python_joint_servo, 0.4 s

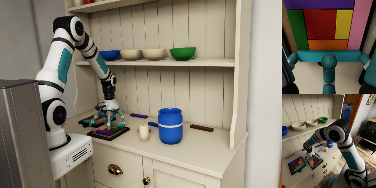R joints -9 28 108 1 46 -20, 552 84 35, -5 0 -100, 88 48 -4, 126, tips 0 -119 127, 111 -37 130, 42 59 147, 13 -17 93, -68 -22 147. Torso joints 673. Base. Camera -454 -653 489, 86 46 -23, 45 -89 -6
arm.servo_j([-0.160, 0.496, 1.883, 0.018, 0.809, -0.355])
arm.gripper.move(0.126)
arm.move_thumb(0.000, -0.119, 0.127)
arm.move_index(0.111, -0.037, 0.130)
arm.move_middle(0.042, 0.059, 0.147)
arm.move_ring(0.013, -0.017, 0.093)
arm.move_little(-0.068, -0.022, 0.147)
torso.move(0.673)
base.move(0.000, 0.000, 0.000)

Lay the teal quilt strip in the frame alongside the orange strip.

arm.servo_j([-0.160, 0.503, 1.883, 0.019, 0.802, -0.356])
arm.gripper.move(0.111)
arm.move_thumb(0.000, -0.119, 0.128)
arm.move_index(0.111, -0.038, 0.130)
arm.move_middle(0.038, 0.054, 0.148)
arm.move_little(-0.062, -0.019, 0.148)
